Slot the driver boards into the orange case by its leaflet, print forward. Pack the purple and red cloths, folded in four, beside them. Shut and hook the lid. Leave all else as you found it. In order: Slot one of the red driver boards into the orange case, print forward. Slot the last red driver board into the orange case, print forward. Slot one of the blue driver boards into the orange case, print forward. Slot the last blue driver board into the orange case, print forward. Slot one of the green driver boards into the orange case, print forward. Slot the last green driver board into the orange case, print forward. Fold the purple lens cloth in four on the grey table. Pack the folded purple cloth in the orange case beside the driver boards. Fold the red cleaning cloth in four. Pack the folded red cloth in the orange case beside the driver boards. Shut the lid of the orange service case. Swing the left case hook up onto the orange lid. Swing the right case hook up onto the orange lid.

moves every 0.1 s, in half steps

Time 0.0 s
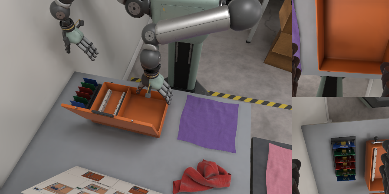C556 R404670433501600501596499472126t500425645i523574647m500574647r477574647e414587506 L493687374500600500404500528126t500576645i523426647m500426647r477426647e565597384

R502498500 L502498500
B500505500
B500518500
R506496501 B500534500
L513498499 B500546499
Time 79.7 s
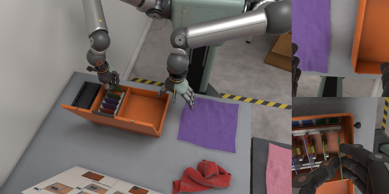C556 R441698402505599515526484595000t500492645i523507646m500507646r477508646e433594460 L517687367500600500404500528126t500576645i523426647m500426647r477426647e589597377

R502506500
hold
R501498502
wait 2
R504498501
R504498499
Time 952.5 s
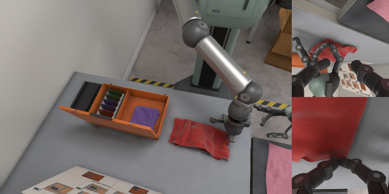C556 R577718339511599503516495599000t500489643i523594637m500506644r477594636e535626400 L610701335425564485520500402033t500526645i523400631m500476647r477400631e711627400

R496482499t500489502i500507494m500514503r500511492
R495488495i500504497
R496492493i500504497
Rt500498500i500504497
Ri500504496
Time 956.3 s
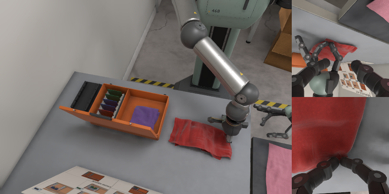C556 R575720339511599503521494598000t500489643i523590639m500507645r477590639e533627400 L610701335425564485520500402033t500526645i523400631m500476647r477400631e711627400

Rt500498501i500504497m500502501r500505496
Ri500504497m500502501
R500502502t500497501i500505496m500503501r500506496
R498502500t500496501i500507494m500504501r500507495
R497500497t500492502i500508494m500508501r500507494
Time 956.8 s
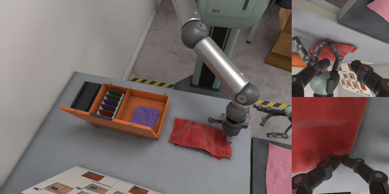C556 R575720339511599503521494598003t500489643i523597634m500510646r477598633e534628400 L610701335425564485520500402033t500526645i523400631m500476647r477400631e711627400

R497500497t500494502m500505501
R497500497t500490502m500507501
R497500497t500492502
R497500497t500489502m500507500r500502498
R497500497t500490502
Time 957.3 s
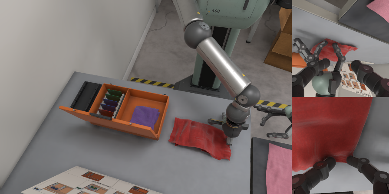C556 R575720337511599504521494598018t500483644i523603629m500518647r477598633e537628401 L610701335425564485520500402033t500526645i523400631m500476647r477400631e711627400

Rt500490502m500502500
Rm500499500r500503498
Rt500497501r500505495
Rt500504499i500499501m500494498r500504497
Rt500508497i500495504m500489496r500498501
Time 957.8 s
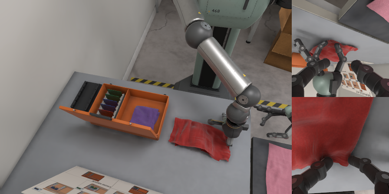C556 R575720337511599503521494598022t500479645i523603629m500519646r477600631e538628401 L610701335425564485520500402033t500526645i523400631m500476647r477400631e711627400

Rt500509497i500494505m500489496r500494505
Rt500507498i500494505m500493498
Rt500503500i500494505m500499500r500494505
Rt500500501i500494505m500502502r500493505
Ri500496503m500503502r500495503
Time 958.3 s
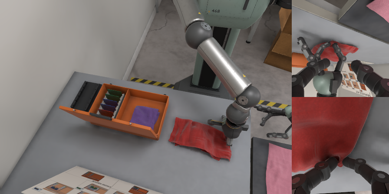C556 R575720337511599503521494598007t500486643i523594636m500511644r477593637e538628401 L610701335425564485520500402033t500526645i523400631m500476647r477400631e711627400

Ri500501499m500503502r500499500
Rt500499501i500504497
Ri500506495m500502501r500504497
Ri500506495r500505497
R497498505t500498501m500502500r500504497
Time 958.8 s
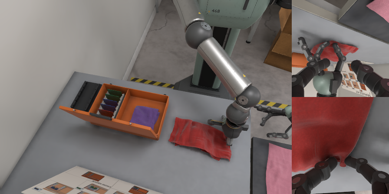C556 R575720337511599503521494598011t500486643i523594636m500514646r477594636e538628401 L610701335425564485520500402033t500526645i523400631m500476647r477400631e711627400

R497494505498504500500t500493502i500503498m500506501r500505496 L500498502
R496486507498508500500t500487502i500504497m500511501r500506495 L501498502
R496474507498512501500t500486501m500512501r500507495
R496472509500518502500t500489500i500504496m500509500 L504496501
R493480511500524500500i500504496 L506496499
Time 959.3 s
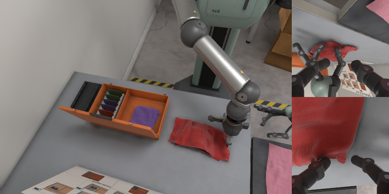C556 R574716337511599501530496595035t500473645i523598633m500526647r477602630e533625400 L610701335425564485520500402033t500526645i523400631m500476647r477400631e711627400

R495488511500530500500 L508496500
R493490511502534500500i500507494 L508496500
R493492511502538499500e488492499 L508496500
R493492511502538499500i500504496e487490501 L508496500e502502499
R495494513502536500500i500502498 L508496500
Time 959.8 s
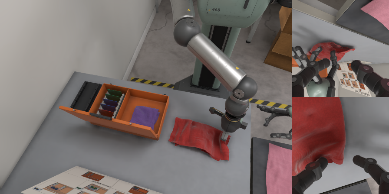C556 R573713339511599499559495581040t500470645i523602629m500528647r477603629e526623400 L613700334425564485520500402033t500526645i523400631m500476647r477400631e712626401

R493496511504538501500e496500499 L510498500
R496492509502538500500e496492501 L509492496
R495496511502538500500e494498499 L510496500
R496496509502538500500e500500502 L508494500
R496498509502536499500e502496500 L508496500
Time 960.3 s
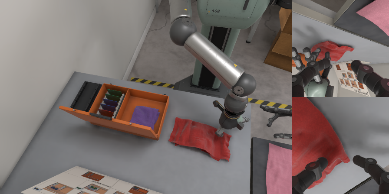C556 R572713341509600498583494555040t500470645i523603629m500528647r477603629e523623401 L616700333425564485520500402033t500526645i523400631m500476647r477400631e713627403

R496498507502536499500e502498500 L509496498e502500500
R496498507502538500500e502502500 L509496498e500506500
R498502510504536501500e505502497 L510498500
R499494506502538500500e506492499 L509492498
R498500508502538500500 L510498500
